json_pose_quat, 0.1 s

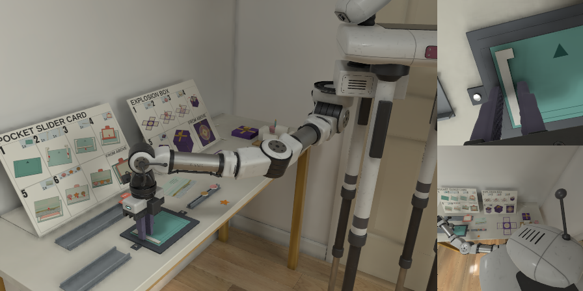R 729 486 824, 1 0 -100, -36 -93 0, 18. Base. Camera 356 1326 1451, 19 -91 -38, -98 -21 1
{"arm": {"position": [0.729, 0.486, 0.824], "rotation": [0.001, -0.983, 0.181, -0.006], "gripper": 0.018}, "base": [0.000, 0.000, 0.000]}

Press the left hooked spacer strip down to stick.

{"arm": {"position": [0.729, 0.486, 0.828], "gripper": 0.000}}
